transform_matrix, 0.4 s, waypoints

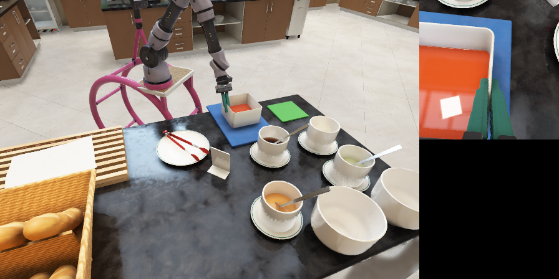R 728 -184 96, 39 -40 -83, -71 -71 1, 3. Camera 1103 -1203 801, -33 69 -65, 90 43 0
matrix: 0.589 -0.707 0.392 0.728 -0.585 -0.707 -0.398 -0.184 0.558 0.005 -0.830 0.096; gripper: 0.003

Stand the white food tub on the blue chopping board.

matrix: 0.578 -0.707 0.408 0.728 -0.596 -0.707 -0.381 -0.182 0.558 -0.023 -0.830 0.088; gripper: 0.000
